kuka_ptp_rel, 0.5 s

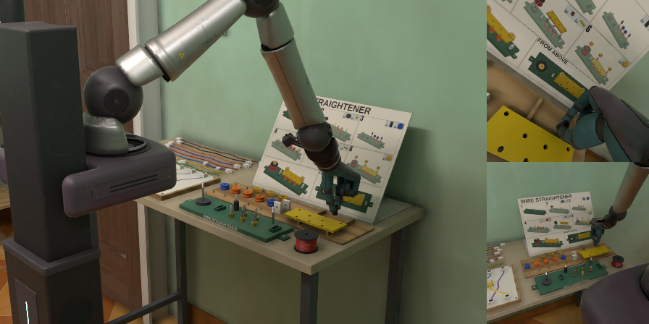R joints 27 56 5 97 -56 -13 32, 586 -159 49, 0 0 -100, 100 1 0, 1, tips 14 35 125, 16 58 127, 7 44 69, -10 41 61, -22 40 55. Torso joints 768. Base. Camera -634 -1068 632, 67 68 -30, 71 -70 0

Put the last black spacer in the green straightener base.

PTP_REL {A1 -15.09, A2 -9.83, A3 -10.57, A4 21.42, A5 19.39, A6 -11.28, A7 -10.33}
GRIP(0.0)
